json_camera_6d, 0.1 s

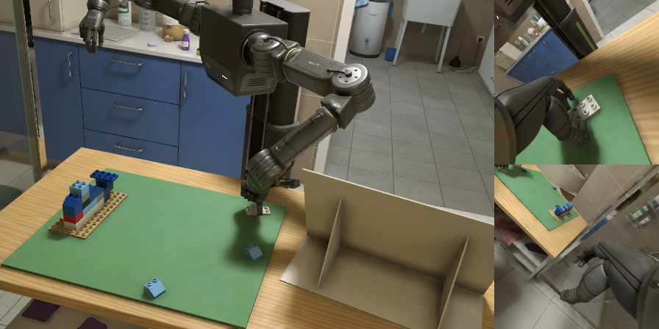R -485 -376 1615, -9 88 47, -12 46 -88, 53, tips 13 6 104, 20 72 106, 6 72 105, -8 34 55, -18 33 50. L 27 115 1324, -9 87 48, 13 49 -86, 27, tips 13 -12 90, 13 -66 92, 5 -37 62, -8 -34 56, -18 -33 50. Base. Camera 742, 9 -88 -47
{"right": {"position": [-0.485, -0.376, 1.615], "rotation": [0.988, 0.141, -0.065, -0.124, 0.460, -0.879], "gripper": 0.053, "thumb": [0.013, 0.006, 0.104], "index": [0.020, 0.072, 0.106], "middle": [0.006, 0.072, 0.105], "ring": [-0.008, 0.034, 0.055], "little": [-0.018, 0.033, 0.050]}, "left": {"position": [0.027, 0.115, 1.324], "rotation": [0.987, 0.011, 0.160, 0.135, 0.487, -0.863], "gripper": 0.027, "thumb": [0.013, -0.012, 0.090], "index": [0.013, -0.066, 0.092], "middle": [0.005, -0.037, 0.062], "ring": [-0.008, -0.034, 0.056], "little": [-0.018, -0.033, 0.050]}, "base": [0.000, 0.000, 0.000]}

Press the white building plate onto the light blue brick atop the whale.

{"right": {"position": [-0.485, -0.377, 1.615], "rotation": [0.988, 0.140, -0.065, -0.123, 0.459, -0.880], "gripper": 0.053, "thumb": [0.013, 0.006, 0.104], "index": [0.020, 0.072, 0.106], "middle": [0.006, 0.072, 0.105], "ring": [-0.008, 0.034, 0.055], "little": [-0.017, 0.033, 0.050]}, "left": {"position": [0.026, 0.127, 1.330], "rotation": [0.987, 0.013, 0.161, 0.135, 0.484, -0.864], "gripper": 0.026, "thumb": [0.013, -0.012, 0.090], "index": [0.013, -0.066, 0.092], "middle": [0.005, -0.037, 0.062], "ring": [-0.009, -0.033, 0.055], "little": [-0.018, -0.033, 0.050]}, "base": [0.000, 0.000, 0.000]}
